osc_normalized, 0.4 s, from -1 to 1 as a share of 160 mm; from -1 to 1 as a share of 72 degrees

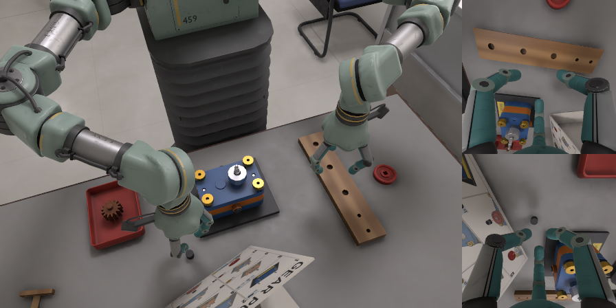R 550 -190 84, -1 0 -100, -87 49 1, 29, tips 0 -22 147, 20 11 147, -19 11 146. L 504 171 121, 0 -1 -100, 78 62 0, 67, tips 0 41 146, 36 -21 146, -36 -20 146. Base. Camera 864 -162 763, -57 15 -80, 31 95 -5

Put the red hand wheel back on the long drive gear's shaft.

[0.041, -0.019, -0.061, -0.002, 0.002, -0.008, 0.59, 0.000, 0.000, 0.000, 0.000, 0.000, 0.000, 0.000, 0.000, 0.000, 0.062, 0.606, -0.219, -0.003, 0.001, 0.099, 0.06, 0.000, 0.000, 0.000, 0.000, 0.000, 0.000, 0.000, 0.000, 0.000, 0.000, 0.000, 0.000]
